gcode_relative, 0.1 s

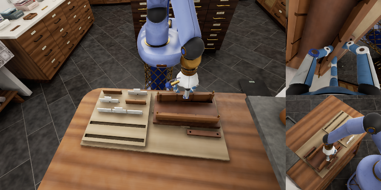R 449 155 79, -1 4 -100, -100 -3 1, 31, tips 0 -8 147, 26 16 147, -26 18 147. Base. Camera 884 56 610, -62 -14 -77, -13 99 -8

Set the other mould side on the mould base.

G91 G1 X0.1 Y0.6 Z-2.0 A-0.5 B-0.1 C0.1 S16.6
M100 (middle) -0.3 -2.6 -1.2
